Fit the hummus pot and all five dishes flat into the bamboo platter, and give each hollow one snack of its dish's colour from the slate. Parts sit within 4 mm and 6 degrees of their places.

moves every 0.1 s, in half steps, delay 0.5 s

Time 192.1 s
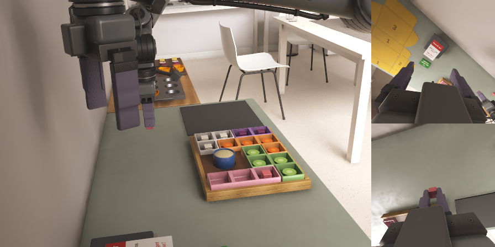C524 R469606489500600500492500600020e501497551 L472547367497600494443503582094e560513371

R569500419500498500500e499524454
R567500419e502524446
R565502420499498498500e503522444
R564502423
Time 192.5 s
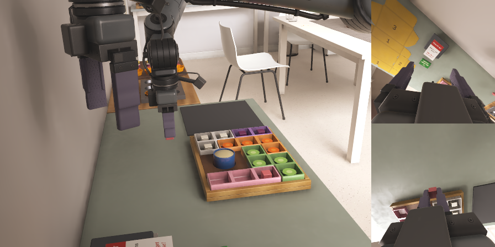C524 R486606468500600500491500600020e507504541 L472547367497600494443503582094e560513371

R556506431500498500500
R550512440
R534522458500498500500
R517530479
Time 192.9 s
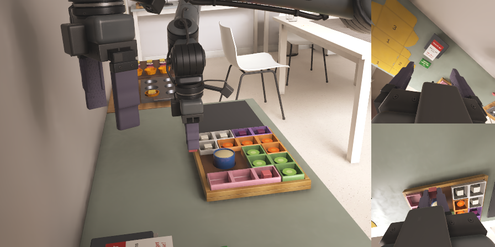C524 R499606452500600500490500599020e507508533 L472547367497600494443503582094e560513371

R506528495
R502518499
hold
hold
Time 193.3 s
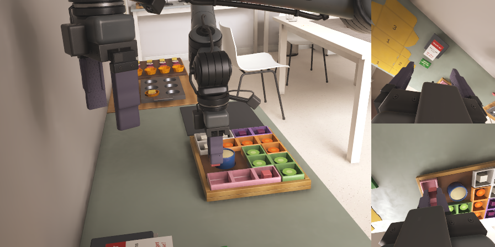C524 R511609438500600500488500599020e508512520 L472547367497600494443503582094e560513371

R500500500
hold
hold
R500508500
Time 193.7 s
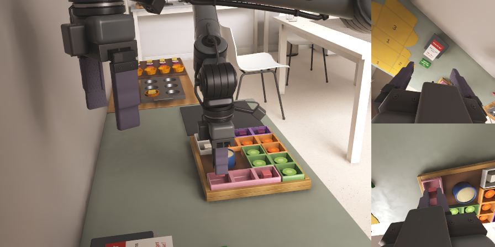C524 R512614436500600500488500599020e508513515 L472547367497600494443503582094e560513371

R500516500
R500524500
R500526500
R498524501
R500518500500500500510
R500510500500500500504
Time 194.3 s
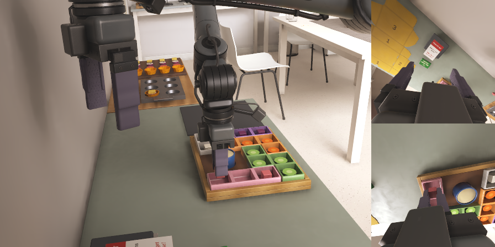C524 R512615436500600500488500599020e508513514 L472547367497600494443503582094e560513371

hold
hold
hold
hold
